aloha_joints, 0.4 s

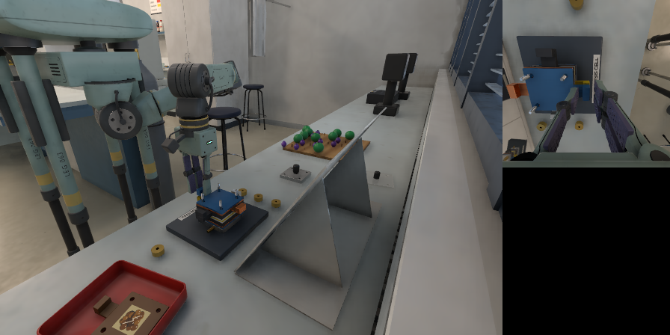R joints -71 103 73 135 69 92 24, 544 0 91, 0 0 -100, -100 1 0, 26. Torso joints 562. Base. Camera 953 -372 386, -52 75 -42, 82 57 -1
[-1.233, 1.800, 1.282, 2.362, 1.206, 1.605, 0.412, 0.22, 0.562, 0.000, 0.000, 0.000]

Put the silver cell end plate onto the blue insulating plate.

[-1.234, 1.811, 1.254, 2.350, 1.179, 1.619, 0.417, 0.22, 0.562, 0.000, 0.000, 0.000]
